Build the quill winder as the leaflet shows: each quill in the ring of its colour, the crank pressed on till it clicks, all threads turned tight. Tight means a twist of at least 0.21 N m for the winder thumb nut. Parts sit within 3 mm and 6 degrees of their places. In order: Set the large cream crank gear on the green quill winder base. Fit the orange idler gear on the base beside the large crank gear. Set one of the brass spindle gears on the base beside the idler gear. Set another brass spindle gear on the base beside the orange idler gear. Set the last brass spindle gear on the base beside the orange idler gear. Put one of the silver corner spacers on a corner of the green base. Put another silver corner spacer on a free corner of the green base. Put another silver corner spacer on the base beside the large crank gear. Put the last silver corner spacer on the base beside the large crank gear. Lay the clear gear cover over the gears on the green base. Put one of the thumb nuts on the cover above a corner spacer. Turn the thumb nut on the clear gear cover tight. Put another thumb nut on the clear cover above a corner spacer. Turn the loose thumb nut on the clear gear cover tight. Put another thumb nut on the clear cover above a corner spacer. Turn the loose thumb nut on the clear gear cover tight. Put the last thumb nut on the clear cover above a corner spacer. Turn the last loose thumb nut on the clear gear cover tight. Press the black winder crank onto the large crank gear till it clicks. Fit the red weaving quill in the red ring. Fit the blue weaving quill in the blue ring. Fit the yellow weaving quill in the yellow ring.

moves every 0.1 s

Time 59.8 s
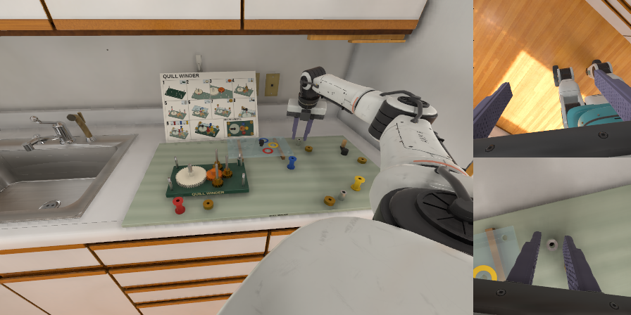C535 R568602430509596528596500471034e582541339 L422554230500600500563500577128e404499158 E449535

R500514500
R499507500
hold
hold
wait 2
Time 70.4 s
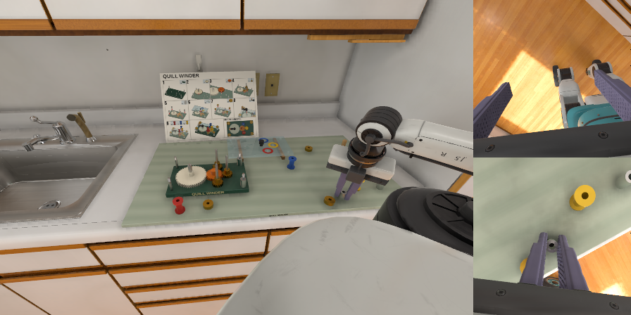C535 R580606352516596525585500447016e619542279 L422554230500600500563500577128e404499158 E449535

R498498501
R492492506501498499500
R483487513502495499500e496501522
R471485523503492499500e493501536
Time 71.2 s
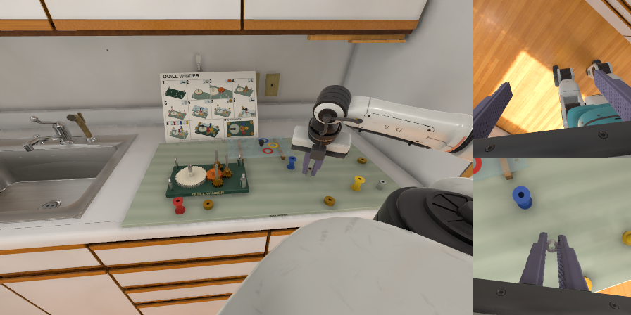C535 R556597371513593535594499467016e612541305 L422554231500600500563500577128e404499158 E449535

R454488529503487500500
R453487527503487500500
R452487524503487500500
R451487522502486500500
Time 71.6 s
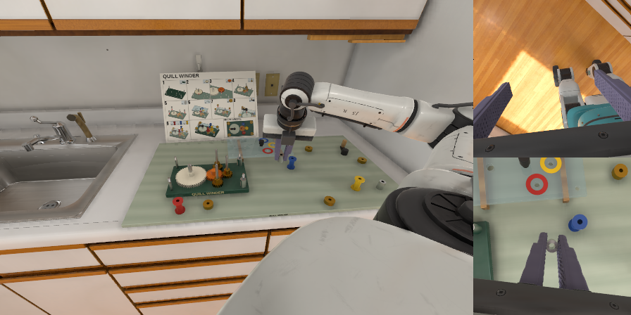C535 R535591383506591540599500486016e601540323 L422554230500600500563500577128e404499158 E449535

R450486521501486500500
R450486518500486501500
R449486515500486501500
R448485513500485500500
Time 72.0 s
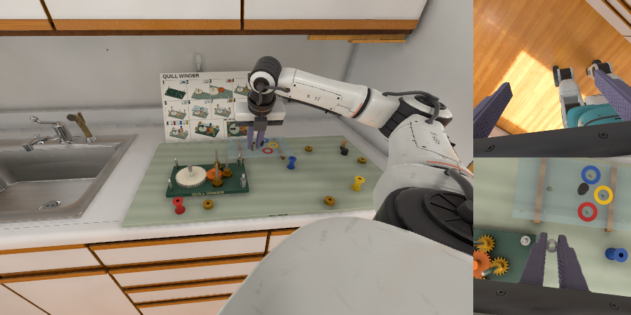C535 R515586390498592540600500505016e586540336 L422554230500600500563500577128e404499158 E449535

R448486511499485500500
R447488509498485500500e461495518
R446490506498484500500e459494516
R446494502498484500500e460495513
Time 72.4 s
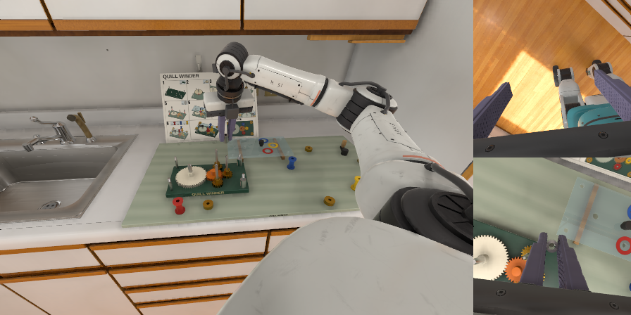C535 R489580394489593535595500532016e567538346 L422554230500600500563500577128e404498158 E449535

R445497499498484500500
R446501494498483499500
R447506490498483499500
R448511486498484499500
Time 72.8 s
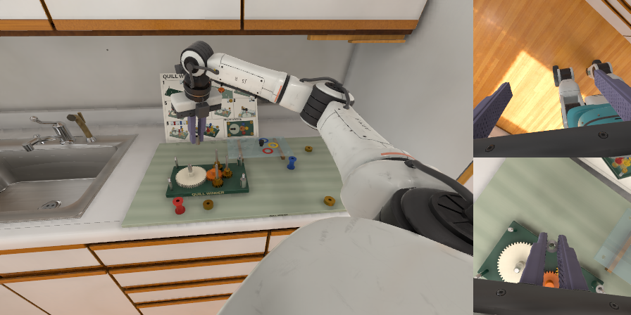C535 R465582391482595527584500555016e548537349 L422554231500600500563500577128e404499158 E449535

R452514483498485499500
R461513484499488499500
R471510488499491500500
R485506493499495500500
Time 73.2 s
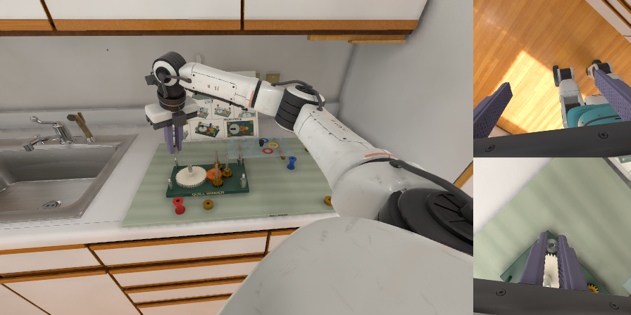C535 R449587385480596522573500568016e534539349 L422554230500600500563500577128e404499158 E449535

R496503498
hold
hold
R500500500
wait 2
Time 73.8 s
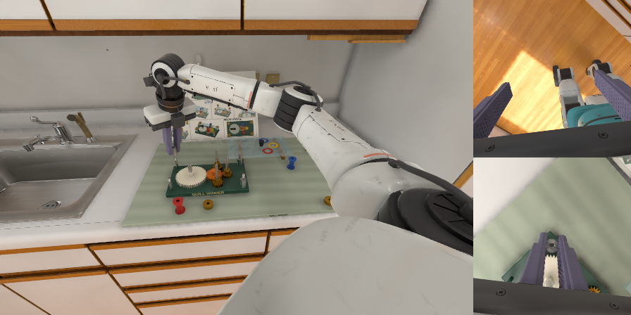C535 R449587385480596522573500568016e533539349 L422554230500600500563500577128e404499158 E449535

R500503500
R500506500
R500507500
R500507500499500499500
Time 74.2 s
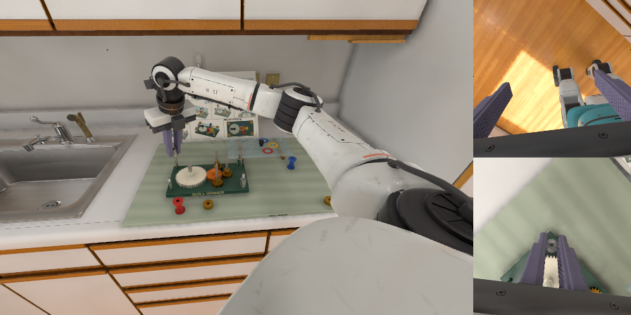C535 R449589385480596522573500568016e533540349 L422554230500600500563500577128e404499158 E449535

R500508500497500498500
R499508500496500497500
R499507501
R499505501
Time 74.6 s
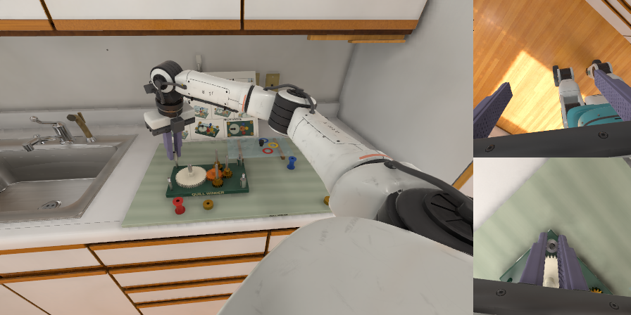C535 R449593385483597517573501568016e530540349 L422554231500600500563500577128e404499158 E449535

R500505501
R500506501501500501500
hold
R500501501501500500500
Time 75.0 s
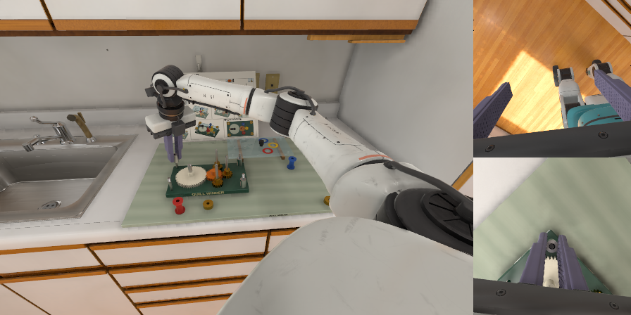C535 R449595385483597518573500568016e531541349 L422554231500600500563500577128e404499158 E449535

hold
hold
R499505500501500502500
R500510500503500503500
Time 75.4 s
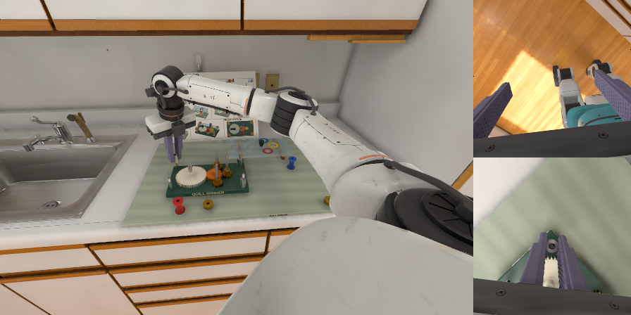C535 R449595385482596519573500568016e532542349 L422554231500600500563500577128e404499159 E449535

R500514500
R500514500501500501500
R500512500
R501510500
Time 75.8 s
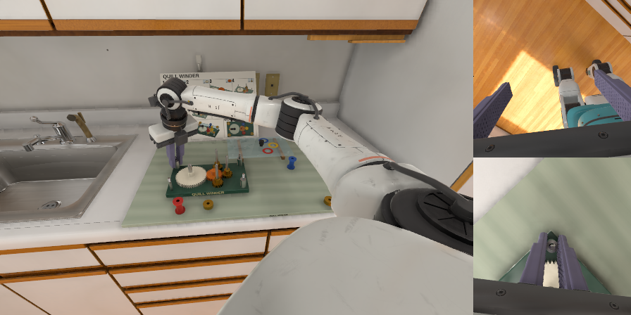C535 R449600385480595522573500568016e535544349 L422554231500600500563500577128e404499158 E449535

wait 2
R500503500
hold
R500503500500500500518
hold
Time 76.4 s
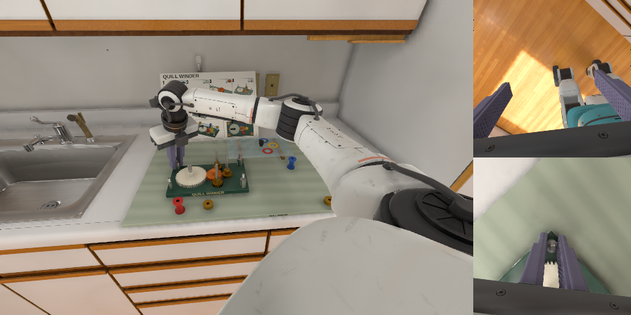C535 R449602385479595522573500568016e535545350 L422554231500600500563500577128e404499159 E449535

hold
hold
hold
hold
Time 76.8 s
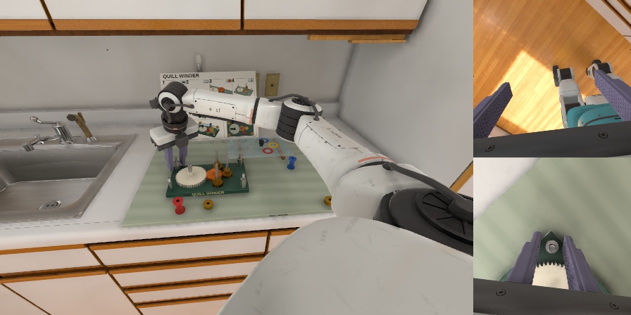C535 R449603385480595522573500568034e535545349 L422554230500600500563500577128e404499158 E449535

R500497500
R501486500
R504474501500501500500
R514463504502504502500e513484501 Le500501500
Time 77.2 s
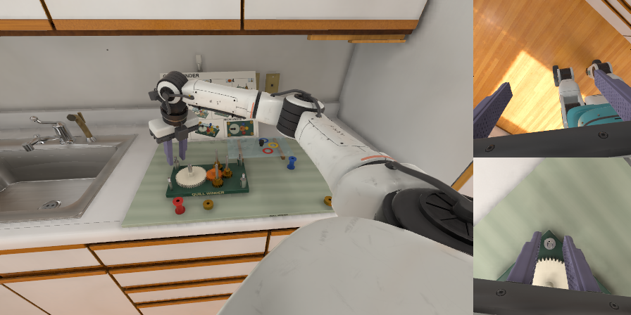C535 R451595385479595523574500567034e535543349 L422554230500600500563500577128e404499158 E449535

R525459509504506503500e527483501
R538468513506509504500
R547482516507512505500
R552492517507513505500
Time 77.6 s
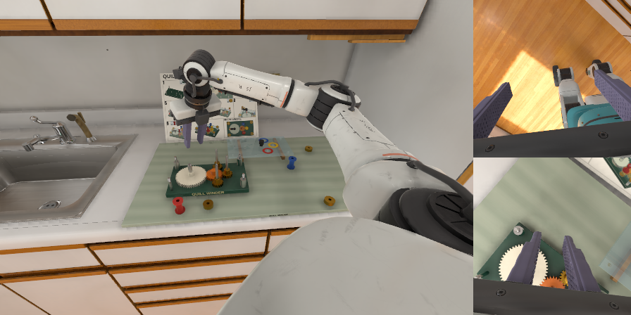C535 R468583391477591535584500555034e552538349 L422554230500600500563500577128e404499158 E449535

R554497515506514505500
R555499513506514503500
R555499511505514502500
R556500508503515501500
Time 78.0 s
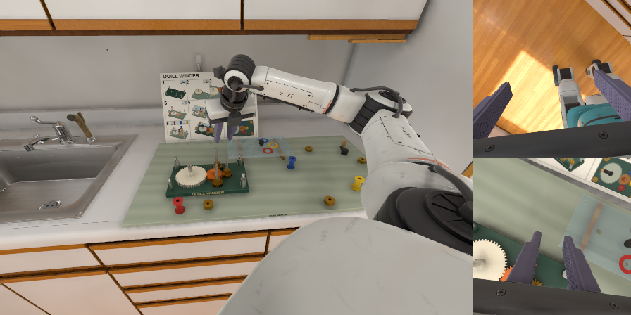C535 R493582396482586548593500535034e573540343 L422554230500600500563500577128e404499158 E449535

R557502506502515500500
R557502505501515500500
R557502503500515500500
R557503500498515499500
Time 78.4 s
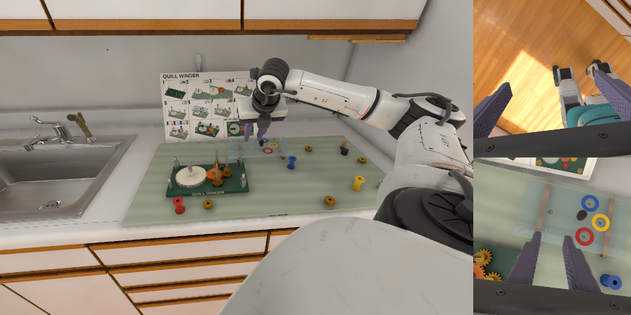C535 R518583397493585551599501513034e589540334 L422554230500600500563500577128e404499158 E449535

R557504498497515499500
R557504497497515499500
R557505495496515500500e523502477
R557505493495515500500e521503477
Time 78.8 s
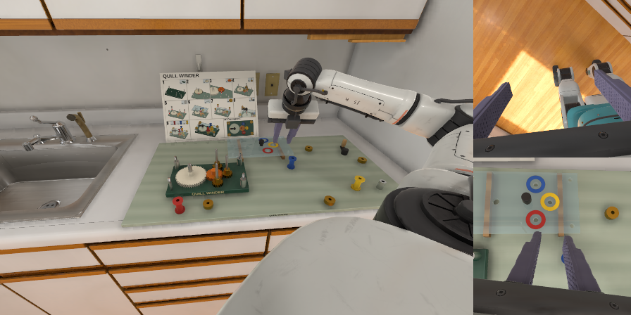C535 R540584396503588548600501493034e600539323 L422553230500600500563500577128e404499158 E449535

R556506491494516500500e519503477
R555507488493516501500e517502478
R555507486493515501500
R554507483492515502500
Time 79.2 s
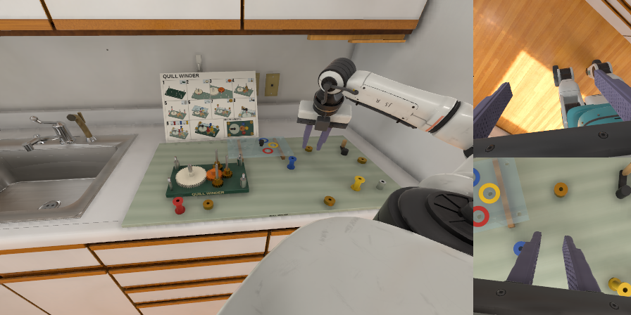C535 R565587391511592538595501470034e608541312 L422554231500600500563500577128e404499158 E449535

R553508480491515503500
R551508478491515504500e513502476
R550509476491515504500e511505476
R548510473491514505500e510504475
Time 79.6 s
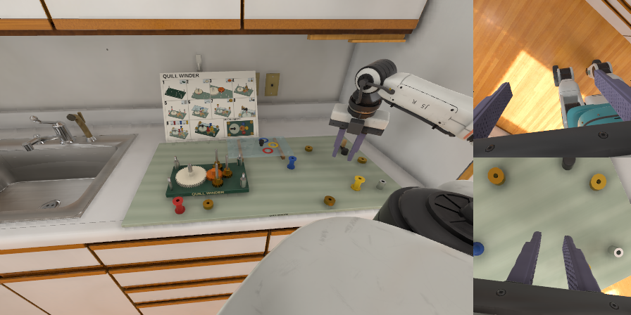C535 R590591379512597520585501447034e614541301 L422553230500600500563500577128e404499158 E449535

R546510471490514506500e508503478
R545511469490514507500e507503478
R542512470490513507500e506502479
R534512475492511506500e504502484
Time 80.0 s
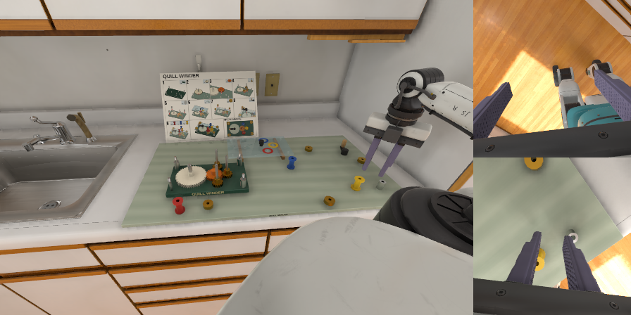C535 R609597366503600504572501431034e617543291 L422554230500600500563500577128e404499158 E449535

R524510482494508504500e502503491
R512506490497504502500
R504502497
hold
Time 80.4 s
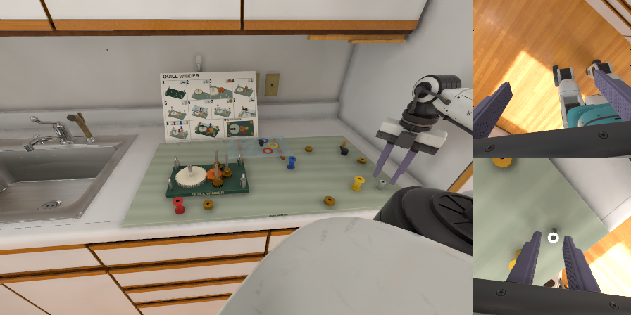C535 R614599362500600500568500427034e618544288 L422554231500600500563500577128e404499158 E449535

hold
R500500500500500500500
R500502500
R501511500
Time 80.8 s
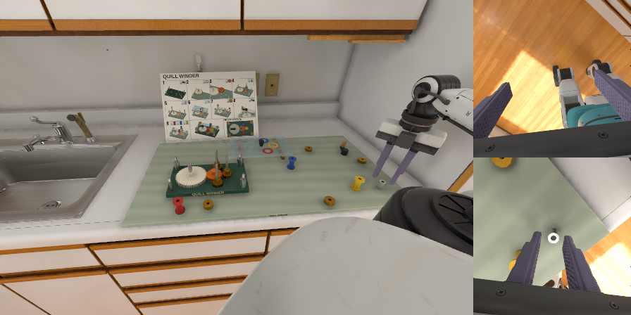C535 R614600362500600500568500427034e618544288 L422554230500600500563500577128e404499158 E449535

R502520500
R501519500
R500513500
R500506500
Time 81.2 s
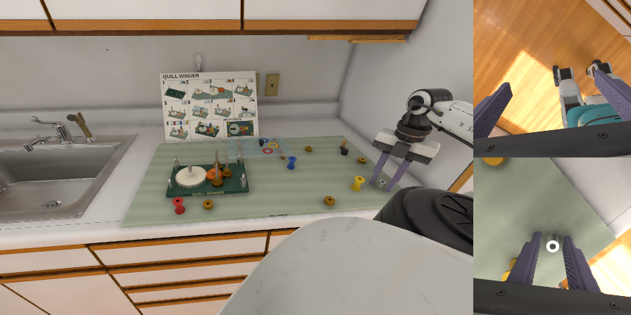C535 R614607362500600500568500427034e618545287 L422554230500600500563500577128e404499158 E449535

R500502500
hold
hold
R500500500500500500466
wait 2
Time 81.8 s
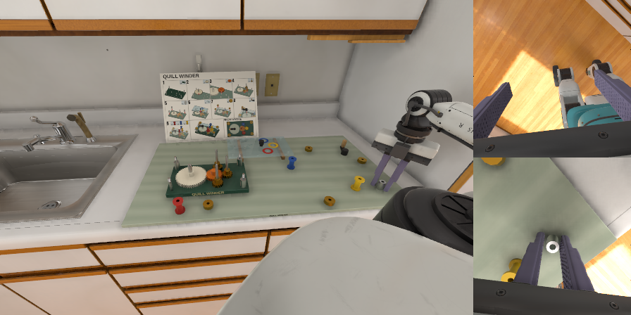C535 R614607362500600500568500427017e618546287 L422554230500600500563500577128e404499158 E449535

hold
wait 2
R500498500
R498488499
R494476498e500495502
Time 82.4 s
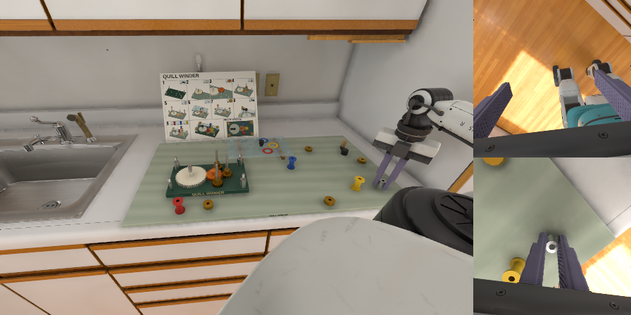C535 R614605362500600500568500427017e618545287 L422554230500600500563500577128e404499158 E449535

R482469495500498500500e501487500
R469469492499496501500e500481500 Le500500500
R458477489498496501500e500480499
R452487489499496502500e499482501
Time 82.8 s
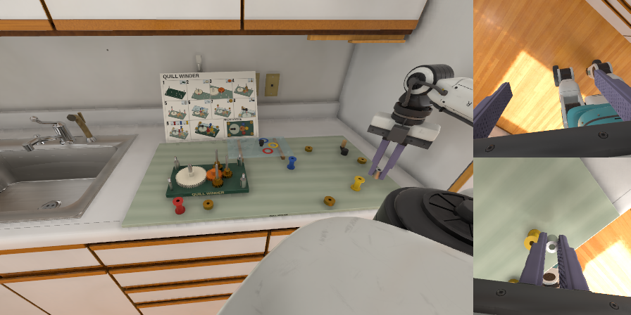C535 R602593359500600499571500430017e618538287 L422554231500600500563500577128e404499159 E449535

R449494489499495502500e498491506
R448497489498495502500
R448497490498495502500
R449498491498495502500
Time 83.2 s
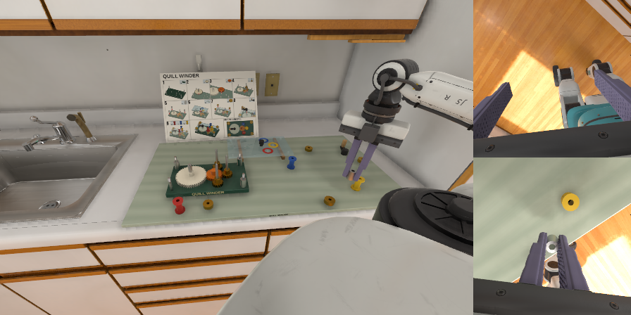C535 R579590354498600498576500435017e617535291 L422554230500600500563500577128e404499158 E449535

R448499492499496502500
R448500493499496501500e490503529
R448501494498495501500e487506534
R448502494498495502500
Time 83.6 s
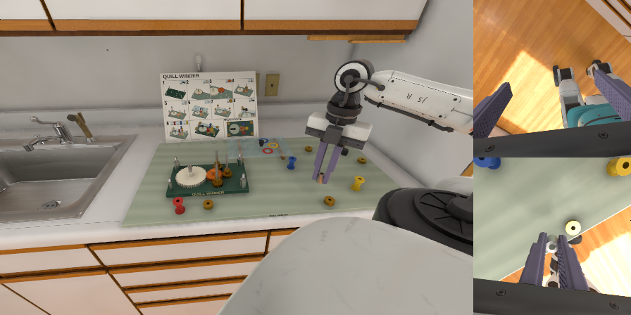C535 R556590351497600495581499441017e612536304 L422554231500600500563500577128e404499159 E449535

R448503495499496502500
R448502495499496502500
R448503496498495501500
R448503497499495501500
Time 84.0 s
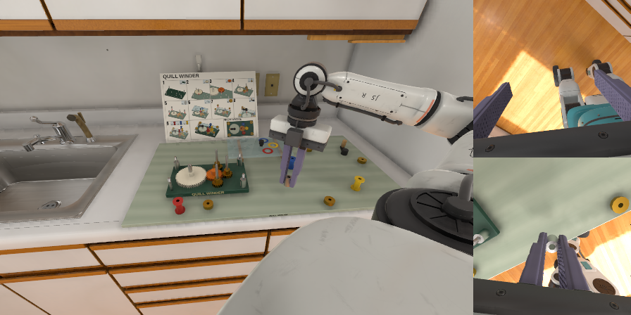C535 R533591349496600493584499447017e602537321 L422554231500600500563500577128e404499159 E449535

R448503498499496501500
R448502498499496501500
R448501499500495501500
R448500501501495501500
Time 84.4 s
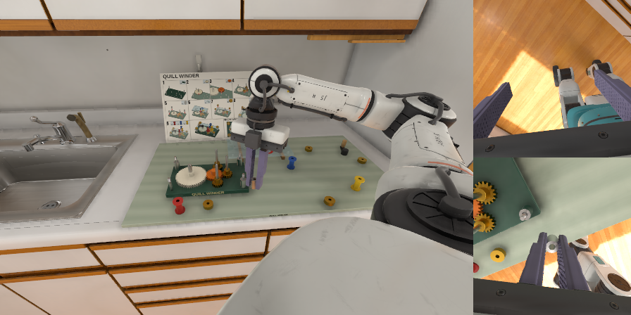C535 R510592349496600491588499453017e584541337 L422554230500600500563500577128e404499158 E449535

R449498502501496501500e453505525
R449496503501496500500e451501521 Le500499500
R449495504501495500500
R449495505502495500500
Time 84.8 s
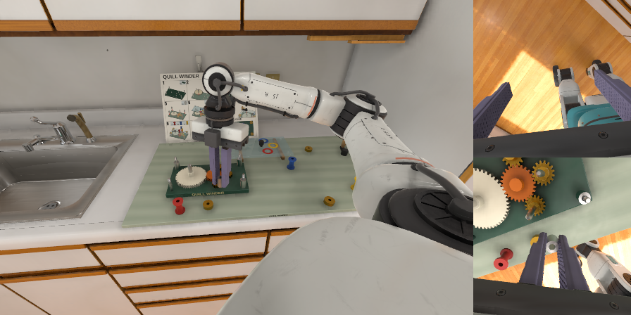C535 R487591350497600492591499459017e562542347 L422554230500600500563500577128e404499158 E449535

R449493507503495500500
R450491509504495500500
R450490510504495499500
R452492510504495499500
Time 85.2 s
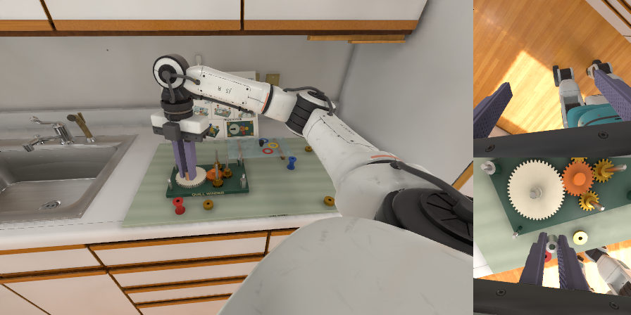C535 R465588354499600496594499466017e537541350 L422554230500600500563500577128e404499158 E449535

R461498509504496500500
R473504507504497501500
R486505504
R496503502
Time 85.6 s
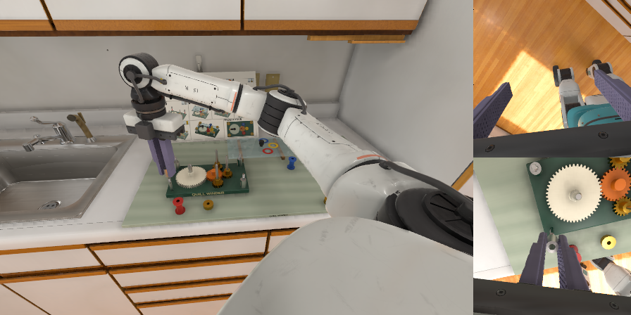C535 R452588357500600500596500470017e524540348 L422554230500600500563500577128e404499158 E449535

R500502500500500500500
hold
hold
hold
R501503500
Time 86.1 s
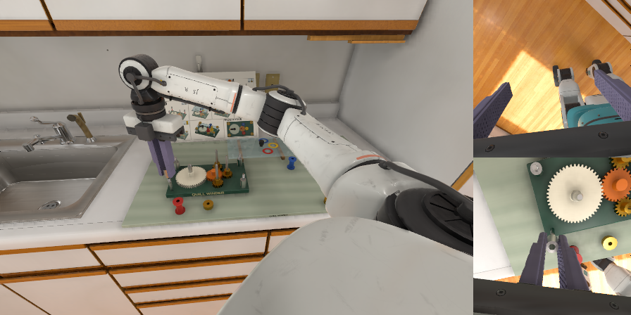C535 R452589357500600500596500470017e524540348 L422554230500600500563500577128e404499158 E449535

R501506500
R500507500
R500507500499500500500
R501508500497500501500
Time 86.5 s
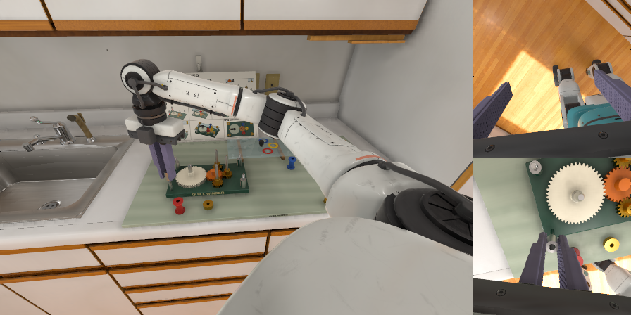C535 R452591356500600500596500470017e525542348 L422554230500600500563500577128e404499158 E449535

R501507501495500502500
R500506501
R500506501
R500506500
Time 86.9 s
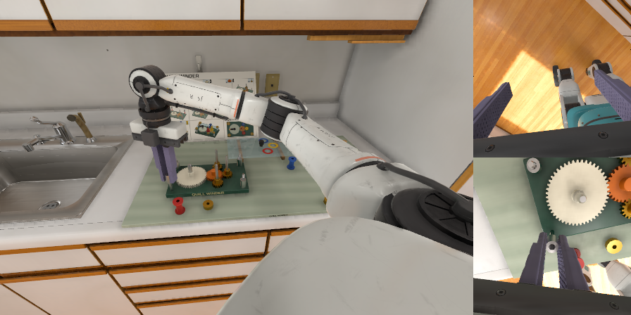C535 R452594357498600495596500471017e526543348 L422554230500600500563500577128e404499158 E449535

R500505500501500499500
R500503500
hold
hold
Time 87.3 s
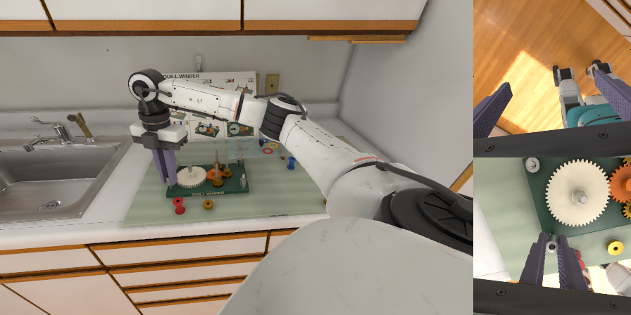C535 R452596357499600496596500471017e526544348 L422554230500600500563500577128e404499158 E449535

R500505500502500500500
R500510500503500499500
R500513500503500499500
R500514500
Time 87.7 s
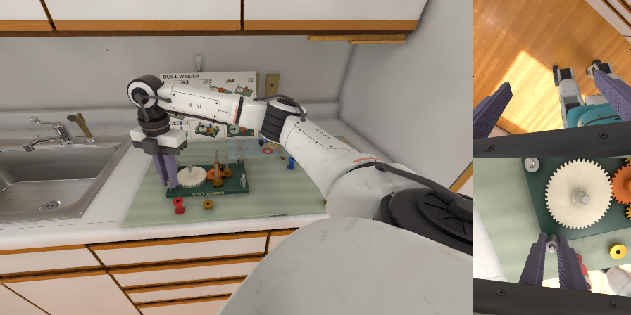C535 R452599357500600499596500471017e526545348 L422554230500600500563500577128e404499158 E449535

R500513499
R500509500
R500505500
hold
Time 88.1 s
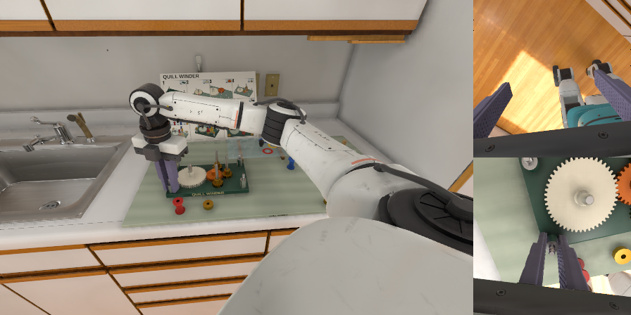C535 R452603357500600500596500470017e526547348 L422554231500600500563500577128e404499159 E449535

hold
R500503500500500500517
hold
hold
hold
